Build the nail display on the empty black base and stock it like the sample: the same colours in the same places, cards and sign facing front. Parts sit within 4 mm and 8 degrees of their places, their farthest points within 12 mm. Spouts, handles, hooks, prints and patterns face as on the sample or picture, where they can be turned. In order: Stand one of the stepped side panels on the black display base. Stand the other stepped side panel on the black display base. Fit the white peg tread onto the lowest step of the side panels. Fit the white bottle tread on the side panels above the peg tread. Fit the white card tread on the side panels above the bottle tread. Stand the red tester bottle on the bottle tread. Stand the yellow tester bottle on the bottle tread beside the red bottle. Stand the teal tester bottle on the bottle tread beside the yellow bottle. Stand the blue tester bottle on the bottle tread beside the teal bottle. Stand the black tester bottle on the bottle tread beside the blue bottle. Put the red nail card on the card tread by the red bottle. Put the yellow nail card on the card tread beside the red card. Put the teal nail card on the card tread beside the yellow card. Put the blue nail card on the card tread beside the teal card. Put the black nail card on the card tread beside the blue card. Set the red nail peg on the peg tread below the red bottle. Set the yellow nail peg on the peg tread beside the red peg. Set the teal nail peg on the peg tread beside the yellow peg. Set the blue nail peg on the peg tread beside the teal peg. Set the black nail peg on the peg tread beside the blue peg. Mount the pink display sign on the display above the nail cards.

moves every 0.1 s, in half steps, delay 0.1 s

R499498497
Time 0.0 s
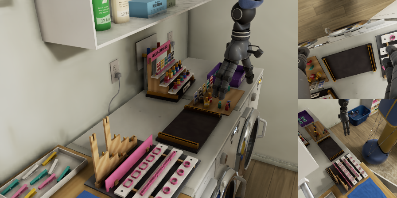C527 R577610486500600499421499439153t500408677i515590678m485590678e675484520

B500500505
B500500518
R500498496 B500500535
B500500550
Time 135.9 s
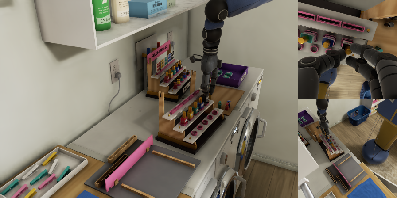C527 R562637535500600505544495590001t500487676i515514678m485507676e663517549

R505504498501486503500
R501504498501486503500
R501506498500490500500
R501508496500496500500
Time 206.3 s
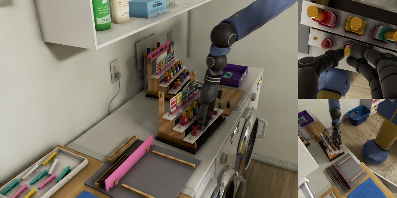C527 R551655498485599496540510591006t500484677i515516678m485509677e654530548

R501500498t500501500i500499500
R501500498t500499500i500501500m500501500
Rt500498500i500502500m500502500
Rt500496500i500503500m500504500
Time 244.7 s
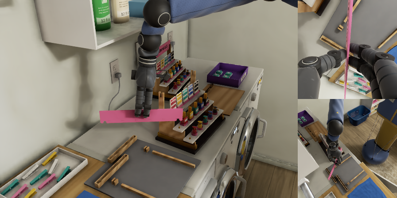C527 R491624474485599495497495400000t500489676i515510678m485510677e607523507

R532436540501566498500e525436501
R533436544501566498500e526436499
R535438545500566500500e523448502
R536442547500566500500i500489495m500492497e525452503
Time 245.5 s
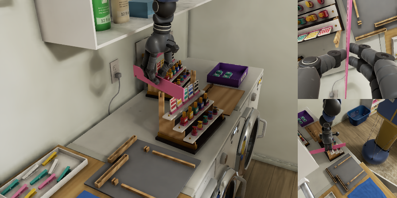C527 R507600497489599509412495452000t500489676i515509678m485511677e623495510

R544470561500566500500e519470501
R545482563500568500500e517484506
R547490564501568498500e515502516
R547502562501566498500e512502513
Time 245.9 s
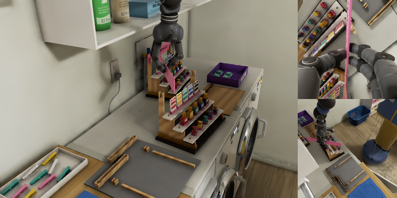C527 R516596510494599512400495493000t500489676i515509678m485511677e628490512

R545512563500566500500e512502515
R543518558500562500500e509516521
R538524552500558500500
R530526541501546498500
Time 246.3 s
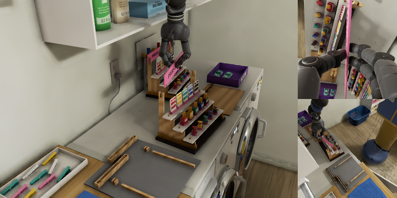C527 R525600523501599513408496539000t500489676i515509678m485511677e632490516

R520526527501532498500
R511528510502518501500
R506530500
R503522497
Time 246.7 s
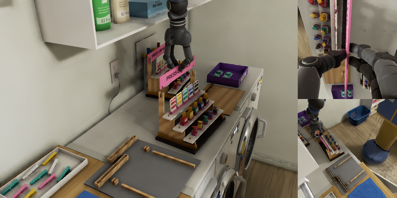C527 R529607529504599513418496558000t500489676i515509678m485511677e633497522

R501514496500500500500
hold
R501500498
hold
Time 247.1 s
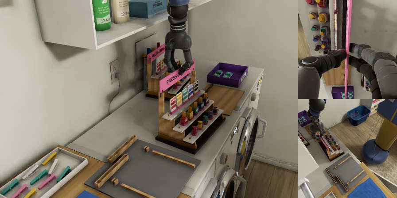C527 R529610529504599512419496558000t500489676i515509678m485511677e633498522

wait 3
R500496496
R500494496
hold
hold
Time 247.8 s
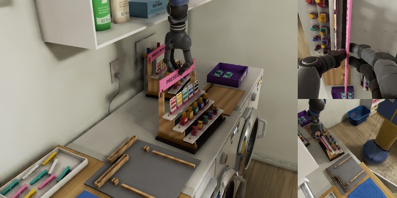C527 R529609529504599512418496558000t500489676i515509678m485511677e633498522

hold
R501500496502502501500
R501504496502504501500t500511495i500488495
R502510494501504503500
R501512496501504503500
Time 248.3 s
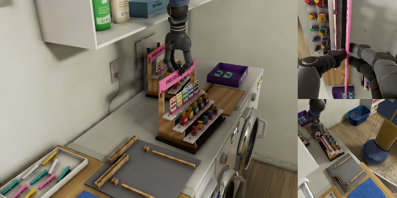C527 R529611528503599513420495559000t500489676i515509678m485511677e633499523

R501512496e494510500
R500510496502500501500
R500510496
R501510496
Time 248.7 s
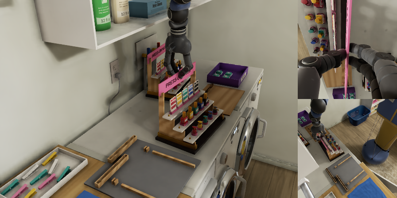C527 R529614528503599514420494560000t500489676i515509678m485511677e633500523

R501510496
R501508496
R501508496
R501506496
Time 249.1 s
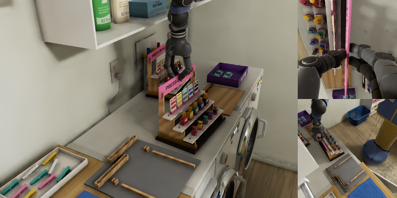C527 R529616528503599514420494560000t500489676i515509678m485511677e632501523

R501506496
hold
R501500496
hold
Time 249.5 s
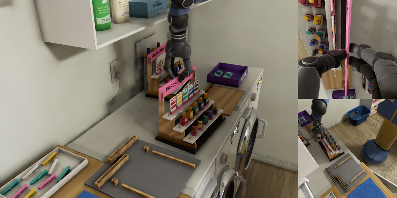C527 R529618528503599514420494560000t500489676i515509678m485511677e632502524

hold
R501498498t500506498i500494498m500496499
R501496498t500500499i500499500m500499500
R501492496t500498500i500501500m500501500
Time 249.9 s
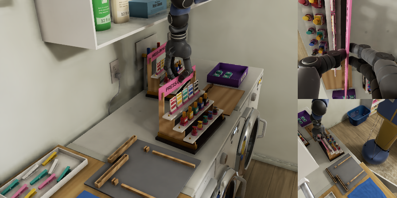C527 R529618528503599514420494560000t500488676i515510678m485511678e632502524

R501488496t500497500i500503500m500503500
R501472496t500497500i500504500m500504500
R504456495t500501500i500500499m500500499
R516446487t500493500i500509500m500508500e509472493
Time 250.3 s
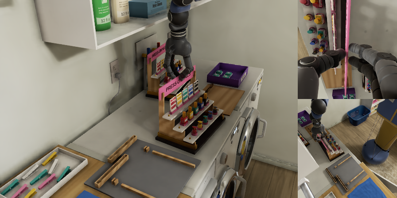C527 R529613528502599514420493560006t500485676i515513678m485514678e633500523

R527446478t500485500i500517500m500516500
R547448464t500483500i500517500e534464506
R565454451i500512500e544446501
R581468442m500505500e551448506
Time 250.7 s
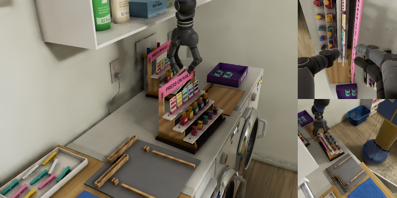C527 R536604523502599514420493560034t500471676i515527678m485527678e639493524

R585482437e551468517
R573500446e541492522
R554508458
R533510474
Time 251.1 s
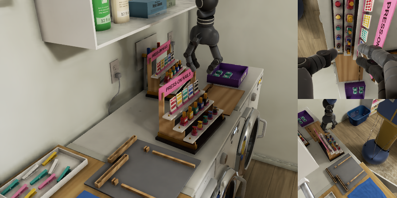C527 R552601512502599515420493560040t500468676i515530678m485530678e651484526

R516504485
hold
hold
hold
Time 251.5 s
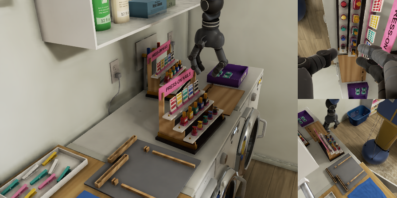C527 R555603509503599514420494560040t500468676i515530678m485530678e653485528

hold
hold
hold
hold
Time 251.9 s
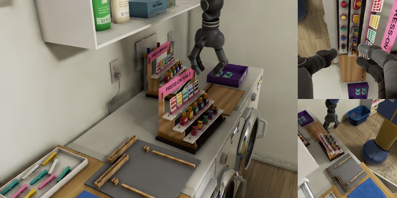C527 R555603509503599514420494560040t500468676i515530678m485530678e653485528

hold
R501498496
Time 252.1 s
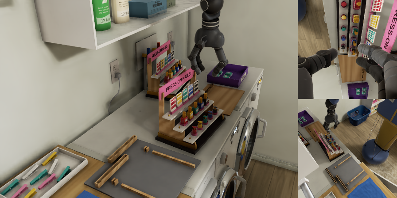C527 R555603509503599514420494560040t500468676i515530678m485530678e653485528

done
